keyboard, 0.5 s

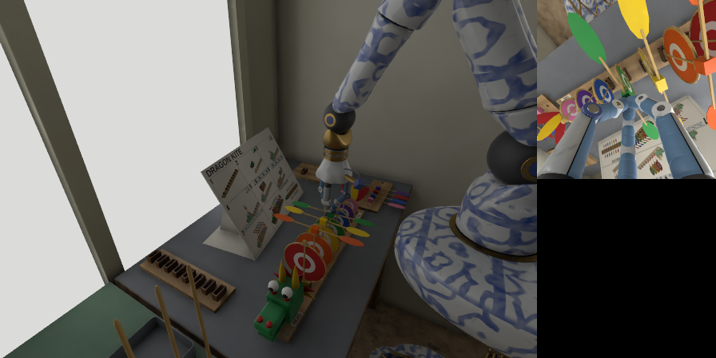R 156 433 650, -1 100 1, -100 -1 4, 0, tips 0 -3 145, 6 3 145, -3 5 145. Base. Camera 592, -2 46 89, 100 4 0

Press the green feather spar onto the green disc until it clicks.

> d3 r7 w1 z48 thumb 0 -22 21 index 17 10 31 middle -18 11 32
